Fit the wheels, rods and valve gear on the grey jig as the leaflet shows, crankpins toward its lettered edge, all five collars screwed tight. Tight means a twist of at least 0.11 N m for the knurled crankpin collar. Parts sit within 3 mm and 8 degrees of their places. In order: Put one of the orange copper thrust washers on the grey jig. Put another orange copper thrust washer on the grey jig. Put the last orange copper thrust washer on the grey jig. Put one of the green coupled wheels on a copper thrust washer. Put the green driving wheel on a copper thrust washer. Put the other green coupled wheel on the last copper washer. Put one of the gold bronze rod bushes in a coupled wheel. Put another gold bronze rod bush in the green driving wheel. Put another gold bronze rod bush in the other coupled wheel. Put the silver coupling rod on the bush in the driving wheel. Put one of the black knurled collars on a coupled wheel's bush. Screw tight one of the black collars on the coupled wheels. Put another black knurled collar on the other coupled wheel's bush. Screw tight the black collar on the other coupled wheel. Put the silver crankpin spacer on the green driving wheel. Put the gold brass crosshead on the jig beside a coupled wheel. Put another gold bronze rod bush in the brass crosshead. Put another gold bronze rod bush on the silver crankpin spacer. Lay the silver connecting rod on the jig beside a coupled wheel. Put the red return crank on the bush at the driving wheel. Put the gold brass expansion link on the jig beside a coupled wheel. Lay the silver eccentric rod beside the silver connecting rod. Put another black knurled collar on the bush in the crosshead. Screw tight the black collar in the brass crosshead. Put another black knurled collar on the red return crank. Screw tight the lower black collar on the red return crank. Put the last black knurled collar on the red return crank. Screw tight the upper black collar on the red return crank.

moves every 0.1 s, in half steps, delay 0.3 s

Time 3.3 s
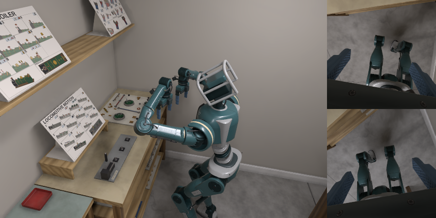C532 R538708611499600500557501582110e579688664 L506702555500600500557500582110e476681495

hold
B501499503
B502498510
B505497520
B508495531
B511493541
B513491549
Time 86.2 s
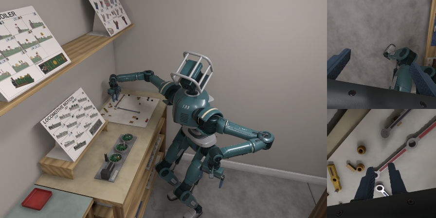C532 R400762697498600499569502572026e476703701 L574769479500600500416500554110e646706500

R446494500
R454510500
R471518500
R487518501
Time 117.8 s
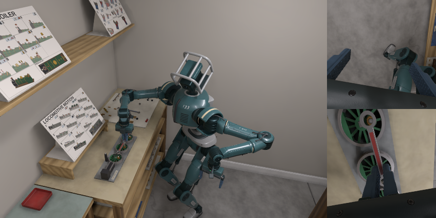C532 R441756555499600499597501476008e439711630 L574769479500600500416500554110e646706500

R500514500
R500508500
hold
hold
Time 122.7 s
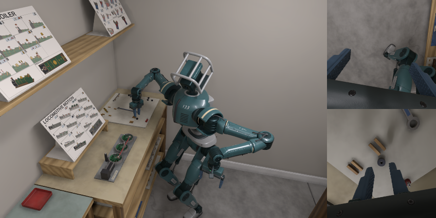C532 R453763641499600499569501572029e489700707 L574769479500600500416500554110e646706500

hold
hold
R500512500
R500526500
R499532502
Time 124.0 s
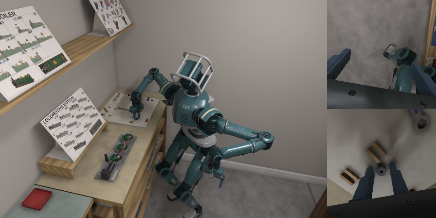C532 R452771641499600500569501572029e487700706 L574769479500600500416500554110e646706500

hold
hold
hold
hold
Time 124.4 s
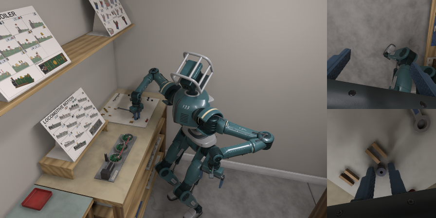C532 R452771641500600500569500572018e487700706 L574769479500600500416500554110e646706500

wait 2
R500484500
R501466498
R498436491500496500500
R496414478500490500500
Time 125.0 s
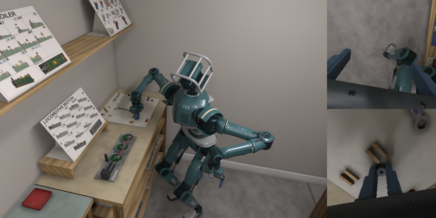C532 R452771641500600500569500572017e487700706 L574769479500600500416500554110e646706500

R487410447500484500500
R482424414500478500500
R478454389500474500500
R475482375500470500500
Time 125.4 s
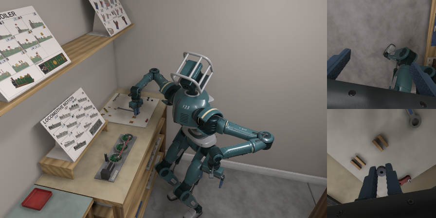C532 R452757638499600500566501575017e487700706 L574769479500600500416500554110e646706500

R475498369500468500500e378522384
R476500367500464500500e396514379
R477500370500464500500
R476502373498462499500
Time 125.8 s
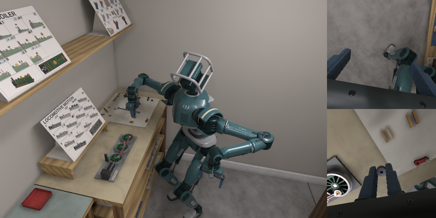C532 R447749612500600500547500588017e457707685 L574769479500600500416500554110e646706500

R474502371498462501500
R474502371498462501500
R474502371498462501500
R476502372498464501500
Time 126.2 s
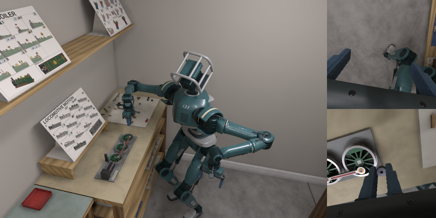C532 R443749585500600500522500598017e443710658 L573769479500600500416500554110e645705500

R474502371499466502500
R474500373499468502500
R476500382498470501500
R476504388498474501500
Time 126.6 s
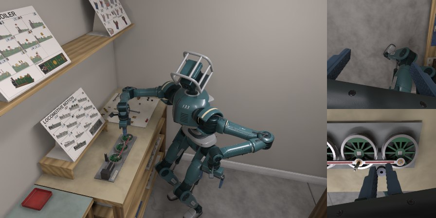C532 R439749558500600500496500600017e439710631 L574769479500600500416500554110e645705500

R479510401498480501500
R481518416499486502500
R486528438499490502500
R489536458498492501500
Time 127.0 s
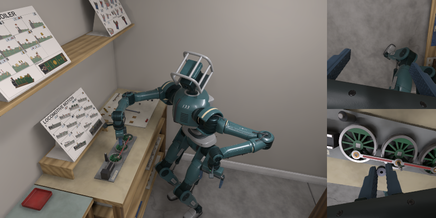C532 R435749537501600500479500598017e442708613 L574769479500600500416500554110e646705500

R493536480
R495530495
R498518499500500500500
R498508499
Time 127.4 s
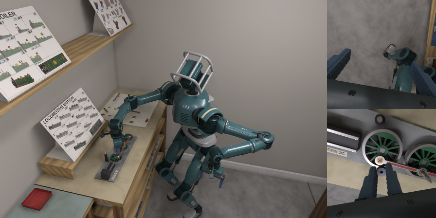C532 R433756524500600500472501596017e449709597 L574769479500600500416500554110e646705500

hold
R499502502
hold
hold
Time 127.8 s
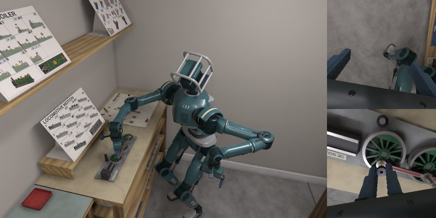C532 R433758524500600500472500596017e449710597 L574769479500600500416500554110e646705500

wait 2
R501504498
R501506496
R501508498
R500510500
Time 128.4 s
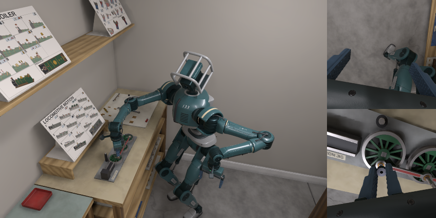C532 R433759524500600499472501596017e449710597 L574769479500600500416500554110e646705500

R500510500
R500510500
R500508500
R500508500
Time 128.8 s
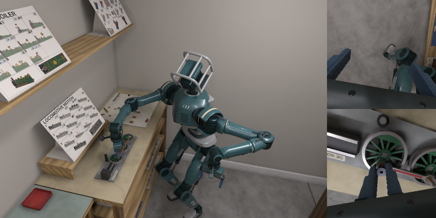C532 R433761524500600500472500596017e449711597 L574769479500600500416500554110e646705500

R500506500
hold
hold
R500502500500544500500
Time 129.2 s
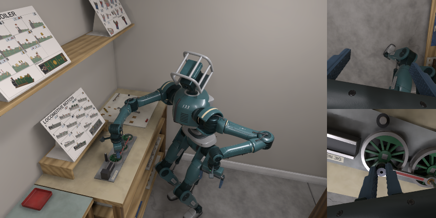C532 R433762524500600499472501596017e449712597 L574769479500600500416500554110e646705500

R500502500500588500500
R500502500500608500500
R500502500500610500500
R500502500500610500500
R500502500500608500500
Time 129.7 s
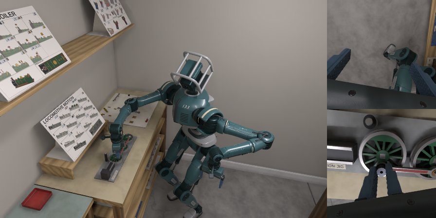C532 R433762524500600499511501599017e449712597 L574769479500600500416500554110e646705500

R500502500500610500500
R500502500500610500500
R501502498500612500500
R501502498500608500500
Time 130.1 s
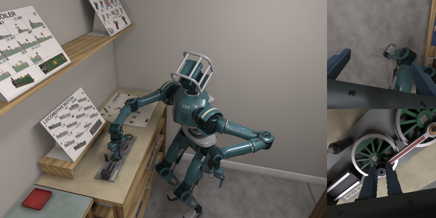C532 R433762524500600499578500562017e449713597 L574769479500600500416500554110e646705500

R501502498500610500500
R501502498500608500500
R501502498501610498500
R501500498501610498500
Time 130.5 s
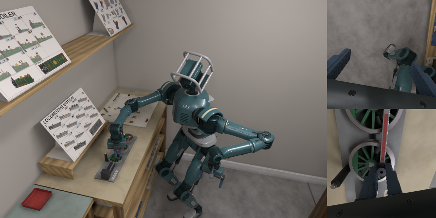C532 R433762524500600499599500488017e449714597 L574769479500600500416500554110e646705500

R501500498500610500500
R501500498500610500500
R501500498500610500500
R501500498500610500500
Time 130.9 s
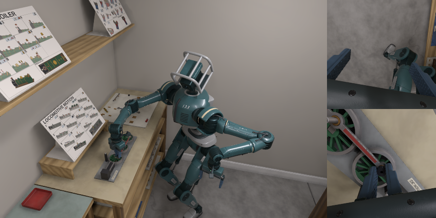C532 R433762524501600499568499427017e450715597 L574769479500600500416500554110e646705500

R501500498500610500500
R500500500500608500500
R500500500500610500500e503516495
R500500500500610500500
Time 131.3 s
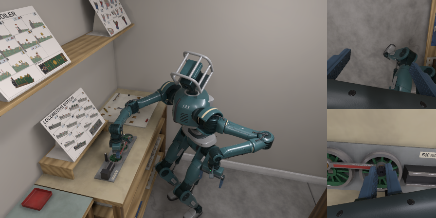C532 R433762524500600499486499401017e450716597 L574769479500600500416500554110e646705500

R500500500500610500500
R500500500500604500515
R500500500501562498506
R500500500501514498500
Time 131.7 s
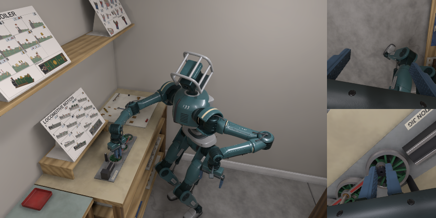C532 R433762524500600499420499440017e451719596 L574769479500600500416500554110e646706500

R500500500500456500500
R500500500500414500500
R500500500500392500500
R500500500500390500500
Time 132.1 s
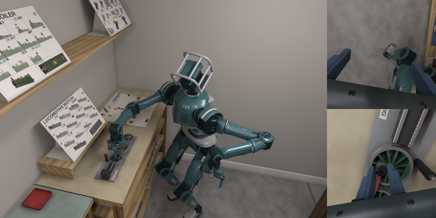C532 R433762524501600499404500472023e451720596 L574769479500600500416500554110e646706500

R500498500498392499500
R500498500498390499500
R499500502500388500500
R499500502500390500500
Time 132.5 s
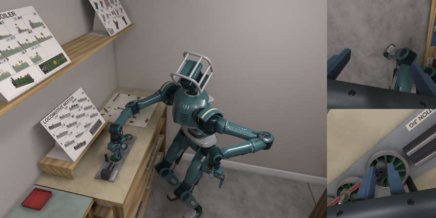C532 R433762524500600500443500418023e450718596 L574769479500600500416500554110e646706500

R500500500500390500500
R500500500498392499500
R500500500498392499500
R498500501500390500500
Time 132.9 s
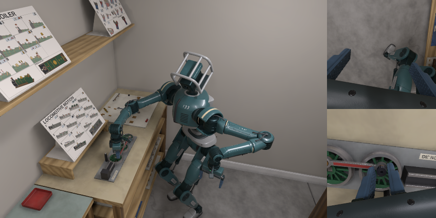C532 R433762524500600500529500404023e450715597 L574769479500600500416500554110e646706500

R500500500500390500500
R501500498501392498500
R500500500500390500500
R500500500498390499500
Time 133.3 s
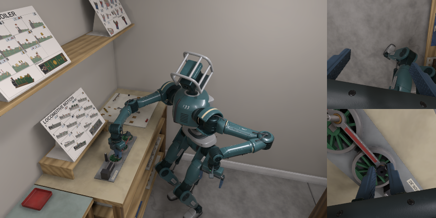C532 R433762524500600500588500453023e449714597 L574769479500600500416500554110e646706500

R500500500498390499500
R500500500501390498500
R500500500500390500500
R500500500500390500500
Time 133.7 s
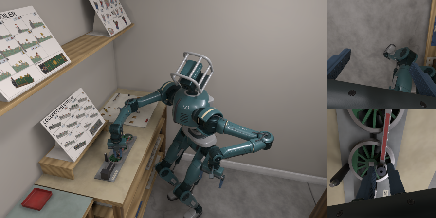C532 R433762524500600499598500519023e449713597 L574769479500600500416500554110e646706500

R500500500498392499500e499502498
R500500500499392498500
R500500500500390500500
R500498500500390500500
